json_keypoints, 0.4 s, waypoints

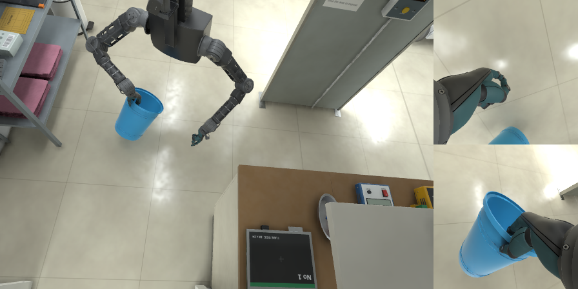R 369 -167 394, 42 -15 -90, -84 30 -45, 0, tips 16 39 124, 23 51 125, 3 53 126, -12 55 121. L 395 269 279, 49 -77 -41, 24 -33 91, 0, tips 33 -78 94, 29 -110 121, 6 -40 64, -10 -37 59. Base. Camera 1125 511 1910, -44 -3 -90, -37 92 15
{"right": {"points": [318.8, -148.9, 501.5, 377.5, -170.2, 398.5, 360.6, -164.2, 389.6], "thumb": [16.4, 39.3, 123.9], "index": [23.0, 50.9, 125.4], "middle": [2.9, 52.5, 125.5], "ring": [-12.2, 55.0, 120.7]}, "left": {"points": [335.3, 360.5, 328.3, 397.0, 265.3, 287.9, 392.2, 272.0, 269.7], "thumb": [33.1, -78.2, 94.4], "index": [28.5, -109.9, 121.1], "middle": [5.5, -39.8, 63.8], "ring": [-10.2, -37.5, 59.1]}, "base": [0.0, 0.0, 0.000]}

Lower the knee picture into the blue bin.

{"right": {"points": [321.0, -147.8, 503.1, 379.7, -168.8, 400.1, 362.8, -162.7, 391.2], "thumb": [16.4, 63.3, 112.9], "index": [19.0, 33.9, 116.4], "middle": [4.9, 42.7, 120.7], "ring": [-11.9, 52.8, 119.8]}, "left": {"points": [338.0, 361.5, 329.0, 399.7, 266.4, 288.6, 394.9, 273.1, 270.4], "thumb": [32.4, -78.6, 94.5], "index": [28.6, -109.9, 121.1], "middle": [5.5, -39.5, 64.0], "ring": [-10.2, -37.4, 59.2]}, "base": [104.8, 38.7, 0.224]}
